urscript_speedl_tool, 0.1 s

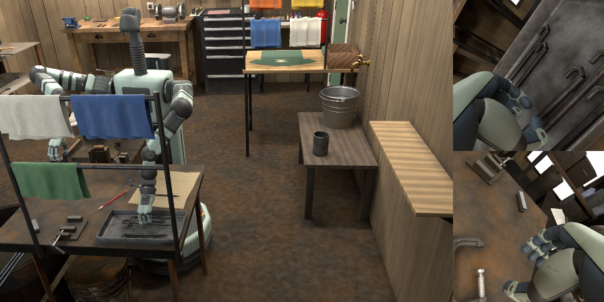R -788 839 1563, 0 100 1, -26 1 -97, 39, tips 12 13 104, 18 65 105, 3 65 105, -11 65 102. L -368 986 1254, 1 100 6, 12 -6 99, 6, tips 14 -26 91, 15 -53 92, 5 -37 62, -8 -34 55. Base. Camera 1724, -2 47 88, 100 4 0

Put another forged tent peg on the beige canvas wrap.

speedl(in_tool([0.000, 0.000, 0.000, 0.00, 0.00, 0.00]), a=5) # right
rq_move(130) # right
set_thumb([0.000, 0.000, 0.000]) # right
set_index([0.000, 0.000, 0.000]) # right
set_middle([0.000, 0.000, 0.000]) # right
set_ring([0.000, 0.000, 0.000]) # right
speedl(in_tool([0.000, 0.000, 0.010, -0.01, -0.01, 0.09]), a=5) # left
rq_move(236) # left
set_thumb([0.000, 0.000, 0.000]) # left
set_index([0.000, 0.000, 0.000]) # left
set_middle([0.000, 0.000, 0.000]) # left
set_ring([0.000, 0.000, 0.000]) # left
set_base([0.000, 0.000, 0.00])
